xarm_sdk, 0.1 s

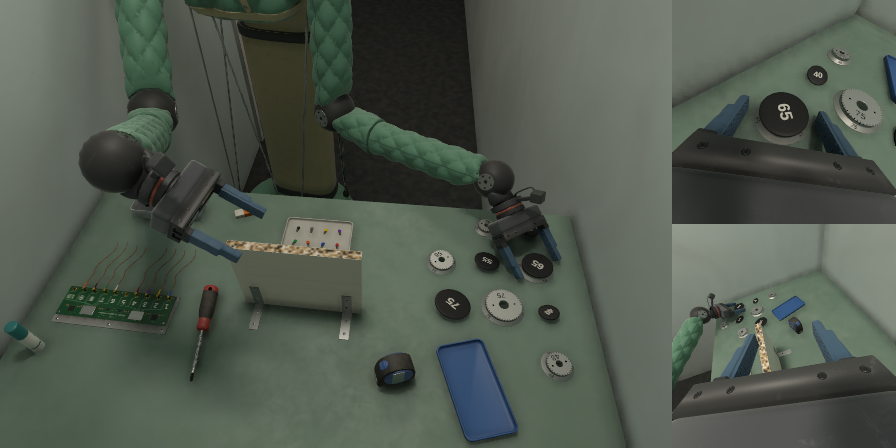R 789 316 331, 3 89 -46, 100 -3 1, 76. L 501 815 15, 65 59 -48, 67 -74 0, 93. Camera 1135 583 843, -59 -21 -78, -28 96 -5
right.set_servo_cartesian([789.2, 316.2, 331.3, 179.1, -62.8, 89.0])
right.set_gripper_position(587)
left.set_servo_cartesian([500.7, 814.9, 14.6, -180.0, -61.0, 42.2])
left.set_gripper_position(719)

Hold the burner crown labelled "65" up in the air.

right.set_servo_cartesian([782.1, 331.3, 330.6, 178.8, -61.4, 89.8])
left.set_servo_cartesian([501.0, 815.2, 13.6, -180.0, -60.9, 42.2])
left.set_gripper_position(410)
